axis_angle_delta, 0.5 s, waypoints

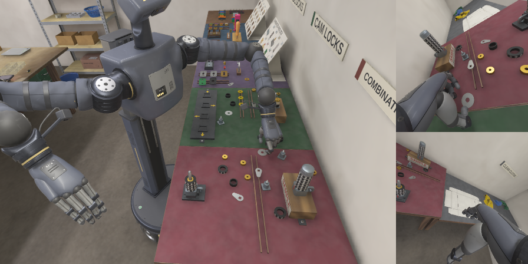R 330 -500 273, 0 0 -100, 100 9 0, 96, tips 15 -12 123, 21 106 124, 4 106 125, -13 107 122, -28 104 102. L 529 141 27, -6 -7 -100, -76 65 0, 28, tips 16 -17 107, 16 -77 108, 6 -44 75, -10 -40 67, -22 -39 60. Camera 759 -568 753, -48 58 -66, 79 60 -5

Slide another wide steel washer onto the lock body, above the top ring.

right position: 0.0 0.0 0.0; thumb: 0.0 0.0 0.0; ring: 0.0 0.0 0.0
left position: 0.0 0.0 -3.2; rotation: 0.68 -0.67 -0.30 0.1; gripper: 2.8; thumb: 0.0 0.0 0.0; index: -0.1 0.0 0.0; middle: 0.0 0.0 0.0; little: 0.0 0.0 0.0
